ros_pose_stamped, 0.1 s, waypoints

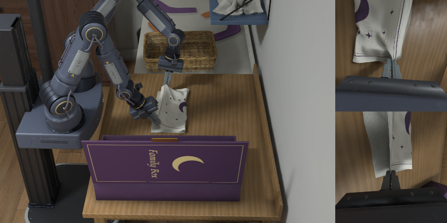R 433 -103 50, 53 15 -84, 85 1 53, 2. L 459 174 55, -19 -15 -97, -98 -2 20, 2. Base. Camera 594 -1746 1382, -6 79 -61, 100 5 -2
right_pose: {position: {x: 0.4333, y: -0.1025, z: 0.0496}, orientation: {x: 0.660, y: 0.696, z: 0.244, w: 0.146}}
right_gripper: {position: 0.0018}
left_pose: {position: {x: 0.4587, y: 0.1744, z: 0.0550}, orientation: {x: 0.713, y: -0.691, z: -0.018, w: 0.120}}
left_gripper: {position: 0.0021}
base: {forward: 0.0000, left: 0.0000, turn_left: 0.000}

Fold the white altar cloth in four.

right_pose: {position: {x: 0.4309, y: -0.1027, z: 0.0480}, orientation: {x: 0.659, y: 0.695, z: 0.246, w: 0.149}}
left_pose: {position: {x: 0.4565, y: 0.1742, z: 0.0543}, orientation: {x: 0.713, y: -0.691, z: -0.019, w: 0.120}}
